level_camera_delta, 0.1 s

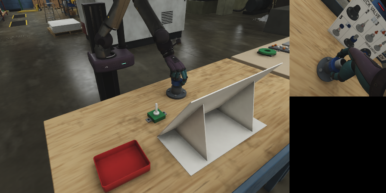R 153 434 777, -1 100 1, 62 1 -79, 51, tips 17 13 124, 24 79 125, 7 79 125, -10 41 57, -22 41 52. Base. Camera 1374, -2 56 83, 100 4 0

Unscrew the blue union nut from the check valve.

R499499499499456499486t498515498i499492499m500492498r500501499l500500499
